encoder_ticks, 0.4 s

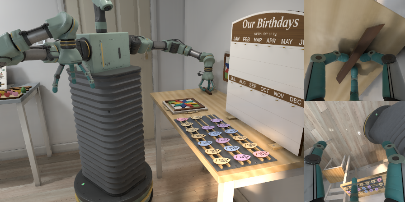R joints 99 80 -70 139 -118 137 100, 275 -352 258, 0 0 -100, 0 100 0, 142, tips 0 -82 147, 71 41 147, -71 41 147. L joints 55 83 -75 68 -110 82 66, 349 681 7, 0 1 -100, -27 96 1, 31, tips 0 23 133, 20 -12 133, -21 -12 133. Torso joints 312. Base. Camera 1110 -810 468, -63 71 -31, 75 66 -4
3177,2962,1249,3626,702,3606,3191,142,0,-82,147,71,41,147,-71,41,147,2672,2990,1189,2816,799,2982,2797,31,0,23,133,20,-12,133,-21,-12,133,312,0,0,2048

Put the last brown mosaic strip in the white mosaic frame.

3177,2962,1249,3626,702,3606,3191,142,0,-82,147,71,41,147,-71,41,147,2672,2990,1189,2816,799,2983,2797,24,0,17,132,20,-11,132,-18,-11,133,312,0,0,2048
